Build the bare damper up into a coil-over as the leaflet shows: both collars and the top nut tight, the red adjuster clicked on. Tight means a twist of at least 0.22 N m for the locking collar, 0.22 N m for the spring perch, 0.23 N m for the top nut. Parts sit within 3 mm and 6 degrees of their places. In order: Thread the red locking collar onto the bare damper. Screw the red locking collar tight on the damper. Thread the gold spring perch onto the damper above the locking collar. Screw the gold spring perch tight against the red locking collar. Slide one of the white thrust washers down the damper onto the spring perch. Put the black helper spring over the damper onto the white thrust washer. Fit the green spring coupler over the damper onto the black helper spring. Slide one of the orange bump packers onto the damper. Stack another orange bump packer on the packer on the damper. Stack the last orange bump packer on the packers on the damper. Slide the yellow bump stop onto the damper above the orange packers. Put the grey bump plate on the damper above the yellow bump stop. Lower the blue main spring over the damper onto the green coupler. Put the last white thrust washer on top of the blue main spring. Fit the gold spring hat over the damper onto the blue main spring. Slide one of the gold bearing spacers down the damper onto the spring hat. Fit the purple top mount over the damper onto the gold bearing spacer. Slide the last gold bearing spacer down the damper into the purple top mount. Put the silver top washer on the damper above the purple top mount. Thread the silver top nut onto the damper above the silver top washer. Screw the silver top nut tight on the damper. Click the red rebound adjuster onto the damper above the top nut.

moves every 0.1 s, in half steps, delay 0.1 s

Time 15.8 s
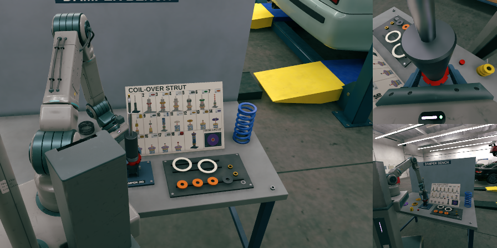C538 R463740498556570456440499420068e421612502

R500502498502572500500
R498502499502572500500
R498502499502572500500e576520500
R498502499501572498500
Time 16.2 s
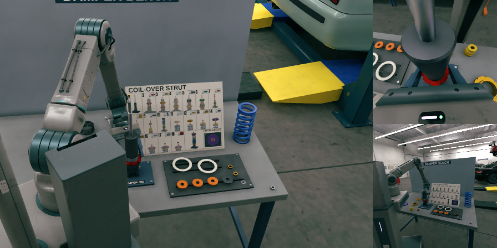C538 R462740497528570434408499460068e436616504

R498502499501574498500
R496502501501574498500
R496502501501572498500
R496502501500572498500
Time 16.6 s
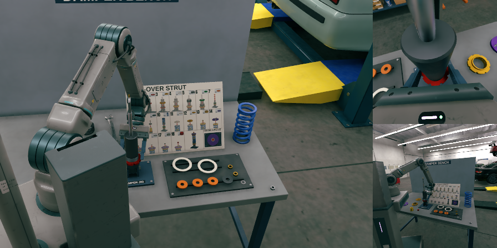C538 R461740497491570429401499512068e451619502

R496502501500572498500
R497502503500574498500
R497502503500574498500
R497502505500572498500
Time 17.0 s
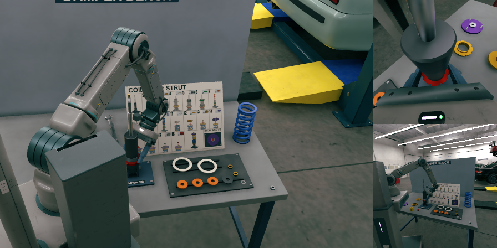C538 R461740498453570446424500565068e467620496

R497502505500572498500e558486457
R497502505500574498500
R498502507500574498500
R498502507500572498500
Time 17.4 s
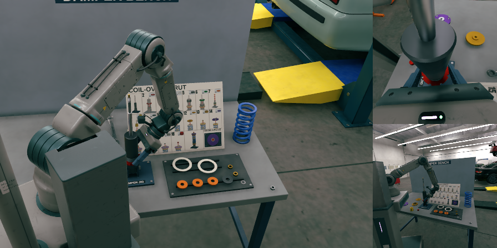C538 R460740498432570477467500594068e479617486

R498502507500572498500
R499502506500574500500
R500502508498574500500
R500502508498572500500
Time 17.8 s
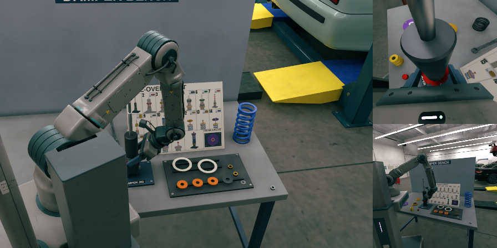C538 R460740499430570514519500598068e489613474

R502502508498568500500
R501500506498562500500
R501500506498550500500e539500439
R501500504498536500500
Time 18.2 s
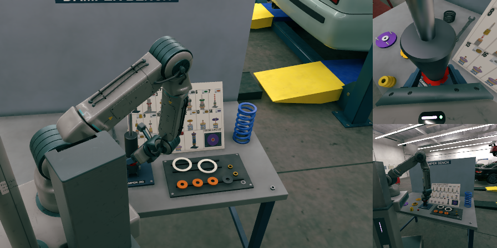C538 R460740500441570540556500583068e496611464

R501500504498518500500
R500500502498506500500
hold
hold
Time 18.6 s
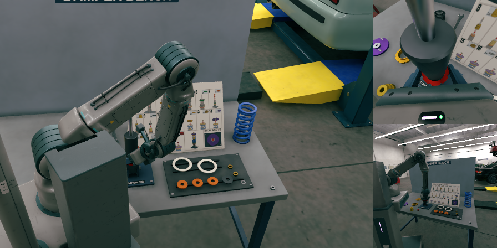C538 R460740500446570546566500576068e500612457

R499500502498500500519
hold
hold
R500500500
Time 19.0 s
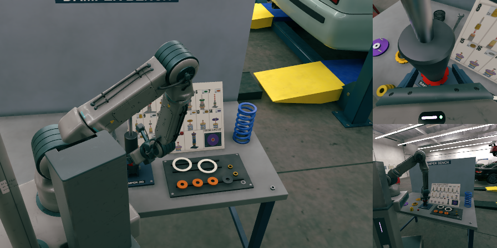C538 R460740501446571546566501575087e499612458

R500500500500492500500
R498502500500478500500
R498502500500458500500
R498500499500440500500
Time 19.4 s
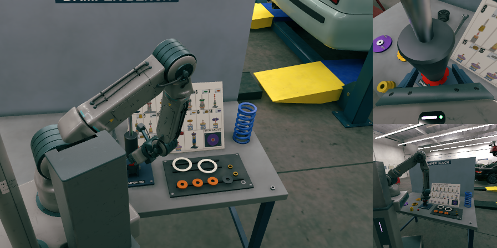C538 R460740501440570537553501585087e496612463

R497502497500428500500
R497502495500420500500
R499502494500416500500
R501502494500416500500
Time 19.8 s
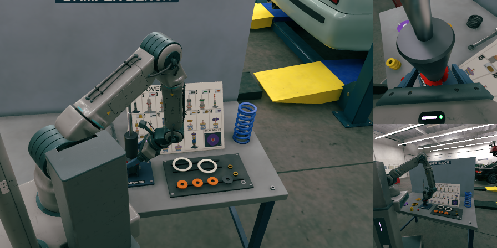C538 R460741499429570500500500600087e486614479

R501502494500416498500
R501502496500416498500
R501502496500416500500
R501502496500416500500
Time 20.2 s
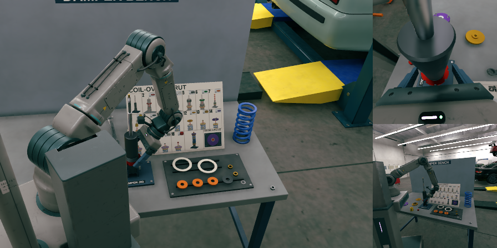C538 R460741498442570460443500582087e474619491

R503502495500416500500
R503502497500416500500
R503502497500418500500
R504502499500418498500
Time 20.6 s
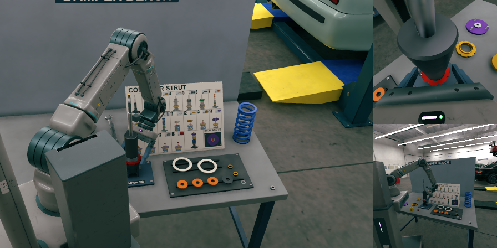C538 R461741498470570436409499542087e463621498

R503502497500416498500
R504502499500416500500
R504500501500416500500e425484512
R504502501500416500500
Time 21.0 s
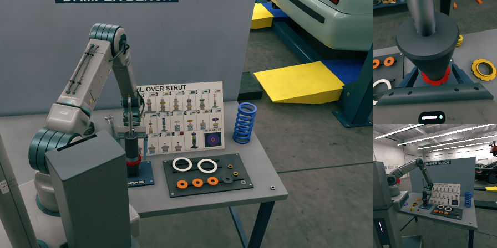C538 R463742497517570431403499476087e443619504

R502502501500420500500
R502502501500428500500
R502500501500442500500
R500500502502456500500
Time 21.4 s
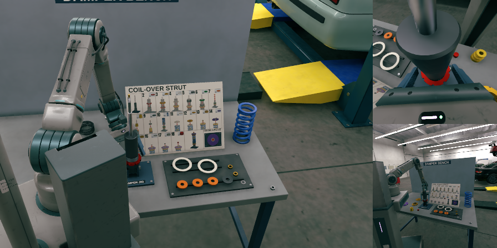C538 R463742498546570446425499434087e431616504

R500500502502474500475
R500500500500488500500
hold
hold
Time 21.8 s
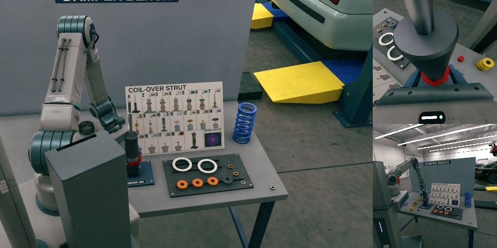C538 R463742498555571455437499422069e424614504

R502500500500510498500
R500500500500526498490
R500500498500544500500
R500500498500560500500
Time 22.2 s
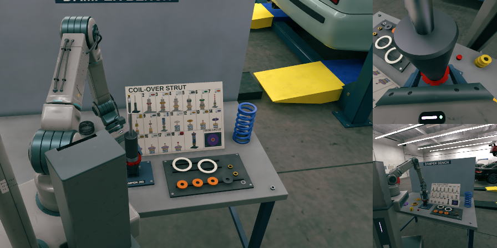C538 R463742498547570447425499434069e429616504

R498500499500568500500
R498500499500574500500e580520499
R498500499500574500500
R496500499500576500500
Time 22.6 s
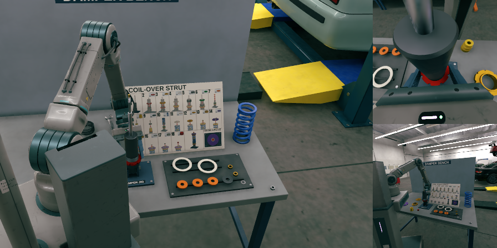C538 R462742497515570431402500479069e444619504

R496500501500576500500
R496500501500576500500
R496500501500576500500
R497500503500576500500
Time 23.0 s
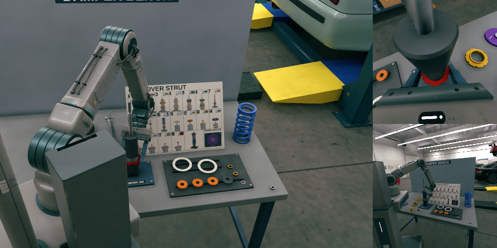C538 R461742497477570433405500532069e458621501

R497500503500576500500
R497500503500574500500
R497500505500574500500e568492457
R497500505500576500500
